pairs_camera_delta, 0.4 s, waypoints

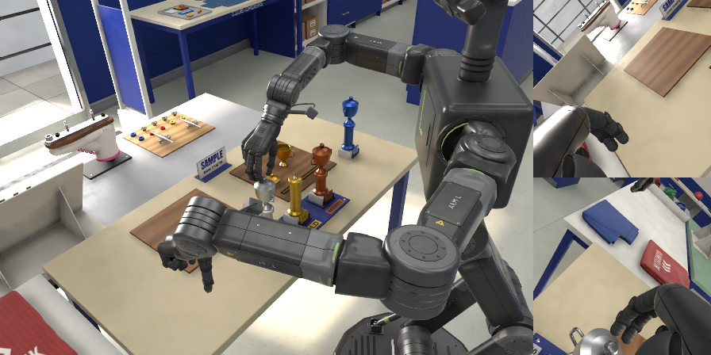R -8 -8 1184, 1 84 54, -63 43 -65, 25, tips 15 27 124, 24 67 125, 6 67 125, -10 40 66, -21 39 59. L -131 180 853, 6 82 57, 58 44 -69, 65, tips 15 -7 124, 24 -87 126, 6 -87 125, -10 -40 66, -21 -39 60. Base. Camera 926, -6 -82 -58

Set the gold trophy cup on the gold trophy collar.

R: position x=+8 y=-45 z=+46 rotation rx=+0.2 ry=-1.3 rz=-1.5 grip=+31 thumb thumb_x=+0 thumb_y=-18 thumb_z=+0 index index_x=+0 index_y=+17 index_z=+0 middle middle_x=+0 middle_y=+17 middle_z=+0 ring ring_x=+0 ring_y=+0 ring_z=+0 little little_x=+0 little_y=+0 little_z=+0 | L: position x=+0 y=+0 z=+0 grip=+1 thumb thumb_x=+0 thumb_y=+0 thumb_z=+0 index index_x=+0 index_y=-1 index_z=+0 middle middle_x=+0 middle_y=+0 middle_z=+0 ring ring_x=+0 ring_y=+0 ring_z=-1 little little_x=+1 little_y=+0 little_z=-1 | base forward=+0 left=+0 turn_left=+0.0
